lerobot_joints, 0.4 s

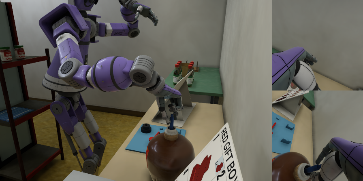R joints 44 51 0 65 75 -75 -74, 515 -490 255, 21 -15 -97, 66 75 3, 13, tips 15 27 124, 16 66 125, 7 44 70, -10 40 65. L joints 96 42 -39 134 71 -93 118, 397 30 607, 15 -77 -63, -96 -27 11, 96, tips 15 12 123, 21 -106 124, 4 -106 125, -13 -107 122. Torso joints 509. Base. Camera 457 -1159 572, -10 95 -30, 100 10 -1
{"right_j1.pos": 43.6, "right_j2.pos": 50.6, "right_j3.pos": 0.2, "right_j4.pos": 65.2, "right_j5.pos": 74.8, "right_j6.pos": -75.1, "right_j7.pos": -73.6, "right_grip.pos": 13, "right_thumb_x.pos": 15.3, "right_thumb_y.pos": 27.2, "right_thumb_z.pos": 123.8, "right_index_x.pos": 15.7, "right_index_y.pos": 66.1, "right_index_z.pos": 124.8, "right_middle_x.pos": 6.8, "right_middle_y.pos": 43.5, "right_middle_z.pos": 70.1, "right_ring_x.pos": -10.1, "right_ring_y.pos": 40.5, "right_ring_z.pos": 64.8, "left_j1.pos": 96.3, "left_j2.pos": 41.8, "left_j3.pos": -39.4, "left_j4.pos": 133.6, "left_j5.pos": 71.3, "left_j6.pos": -93.3, "left_j7.pos": 117.5, "left_grip.pos": 100, "left_thumb_x.pos": 15.0, "left_thumb_y.pos": 12.0, "left_thumb_z.pos": 123.1, "left_index_x.pos": 21.1, "left_index_y.pos": -105.7, "left_index_z.pos": 124.2, "left_middle_x.pos": 4.0, "left_middle_y.pos": -106.2, "left_middle_z.pos": 125.3, "left_ring_x.pos": -12.6, "left_ring_y.pos": -106.9, "left_ring_z.pos": 121.5, "t1.pos": 508.9, "forward.pos": 0.0, "left.pos": 0.0, "turn_left.pos": 0.0}

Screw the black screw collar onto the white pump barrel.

{"right_j1.pos": 45.0, "right_j2.pos": 52.0, "right_j3.pos": 0.2, "right_j4.pos": 67.3, "right_j5.pos": 75.0, "right_j6.pos": -77.4, "right_j7.pos": -71.0, "right_grip.pos": 13, "right_thumb_x.pos": 15.4, "right_thumb_y.pos": 27.4, "right_thumb_z.pos": 123.9, "right_index_x.pos": 15.2, "right_index_y.pos": 66.6, "right_index_z.pos": 125.3, "right_middle_x.pos": 6.0, "right_middle_y.pos": 43.2, "right_middle_z.pos": 73.3, "right_ring_x.pos": -10.1, "right_ring_y.pos": 40.2, "right_ring_z.pos": 66.0, "left_j1.pos": 96.3, "left_j2.pos": 41.8, "left_j3.pos": -39.4, "left_j4.pos": 133.7, "left_j5.pos": 71.3, "left_j6.pos": -93.3, "left_j7.pos": 117.5, "left_grip.pos": 100, "left_thumb_x.pos": 15.0, "left_thumb_y.pos": 12.0, "left_thumb_z.pos": 123.1, "left_index_x.pos": 21.1, "left_index_y.pos": -105.6, "left_index_z.pos": 124.2, "left_middle_x.pos": 4.0, "left_middle_y.pos": -106.2, "left_middle_z.pos": 125.3, "left_ring_x.pos": -12.6, "left_ring_y.pos": -106.9, "left_ring_z.pos": 121.5, "t1.pos": 508.9, "forward.pos": -0.3, "left.pos": -0.1, "turn_left.pos": 0.0}
